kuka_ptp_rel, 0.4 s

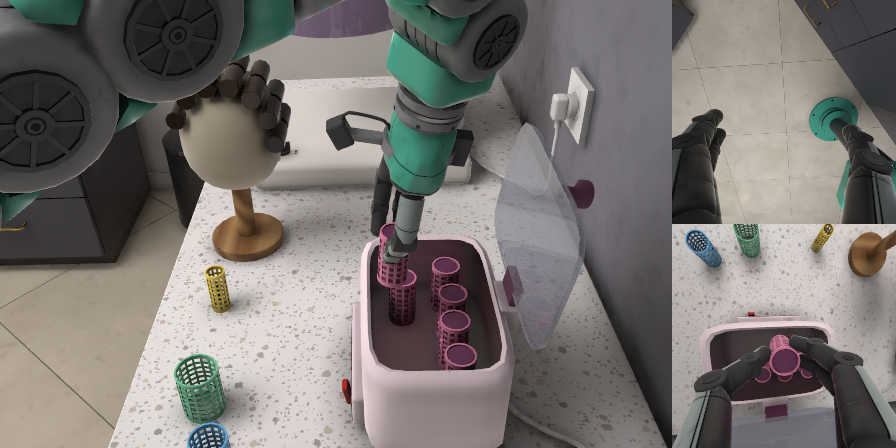R joints -2 14 7 9 3 35 -55, 685 -234 1064, -4 25 -97, 67 73 16, 22, tips 0 -22 146, 12 14 146, -12 20 147. L joints 41 8 1 17 -2 30 48, 449 586 1090, 0 0 -100, 0 -100 0, 126, tips 0 75 145, 12 -74 147, -12 -74 147. Camera 298 -605 1456, 53 62 -58, 74 -67 -5

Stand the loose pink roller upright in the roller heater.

R: PTP_REL {A1 1.16, A2 -0.30, A3 0.43, A4 0.55, A5 -1.12, A6 -0.42, A7 -1.46}
R: GRIP(6.7)
